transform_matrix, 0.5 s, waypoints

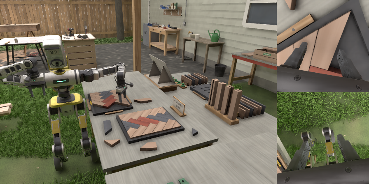R 382 -131 237, -1 0 -100, 0 -100 0, 59. L 280 455 57, -8 8 -99, 72 -68 -11, 65. Base. Camera 1651 104 749, -86 31 -41, 34 94 -1
right matrix: 1.000 0.002 -0.007 0.382 0.002 -1.000 0.004 -0.131 -0.006 -0.004 -1.000 0.237; gripper: 0.059
left matrix: 0.687 0.722 -0.081 0.280 0.727 -0.683 0.077 0.455 0.000 -0.111 -0.994 0.057; gripper: 0.065
base: 0.000 0.000 0.000

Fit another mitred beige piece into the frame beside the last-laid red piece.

right matrix: 1.000 0.002 -0.006 0.381 0.002 -1.000 0.004 -0.130 -0.006 -0.004 -1.000 0.238
left matrix: 0.159 0.987 -0.010 0.288 0.987 -0.159 0.006 0.625 0.004 -0.011 -1.000 0.055
